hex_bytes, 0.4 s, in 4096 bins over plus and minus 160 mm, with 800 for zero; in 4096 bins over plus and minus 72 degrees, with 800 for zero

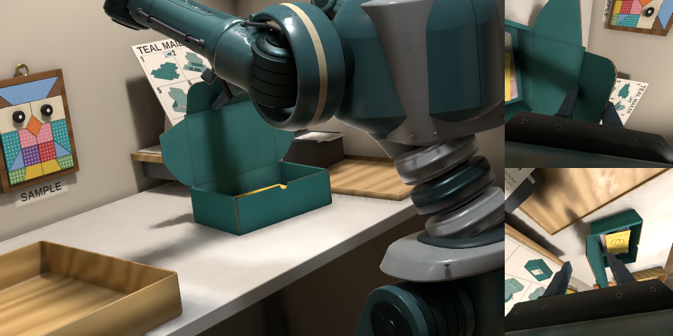R 70 265 1823, -44 88 -18, 50 7 -86, 65. L -113 232 1689, -50 55 67, -34 -84 43, 38. Base. Camera 1273, -3 23 97, 99 12 0

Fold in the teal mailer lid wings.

8008008008008008006897FB75B7E06727F9800D57800800800
